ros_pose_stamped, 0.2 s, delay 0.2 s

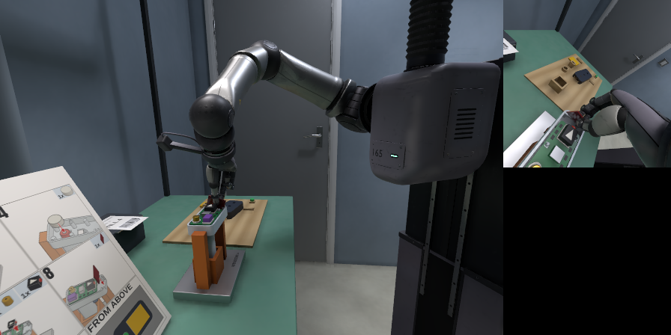R 462 -96 155, 13 -3 -99, -41 -91 -3, 0, tips 12 34 104, 20 45 105, 6 45 104, -8 36 46. Base. Camera 499 407 329, -22 -95 -21, -97 23 -4
pose: {position: {x: 0.4622, y: -0.0957, z: 0.1550}, orientation: {x: -0.975, y: 0.211, z: -0.068, w: 0.001}}
gripper: {position: 0.0000}
thumb: {thumb_x: 0.0125, thumb_y: 0.0342, thumb_z: 0.1041}
index: {index_x: 0.0201, index_y: 0.0449, index_z: 0.1049}
middle: {middle_x: 0.0064, middle_y: 0.0449, middle_z: 0.1044}
ring: {ring_x: -0.0085, ring_y: 0.0361, ring_z: 0.0463}
base: {forward: 0.0000, left: 0.0000, turn_left: 0.000}

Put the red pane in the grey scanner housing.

pose: {position: {x: 0.4622, y: -0.0955, z: 0.1707}, orientation: {x: -0.975, y: 0.212, z: -0.067, w: 0.002}}
thumb: {thumb_x: 0.0138, thumb_y: 0.0445, thumb_z: 0.1003}
index: {index_x: 0.0191, index_y: 0.0409, index_z: 0.1029}
middle: {middle_x: 0.0051, middle_y: 0.0382, middle_z: 0.1009}
ring: {ring_x: -0.0085, ring_y: 0.0362, ring_z: 0.0462}
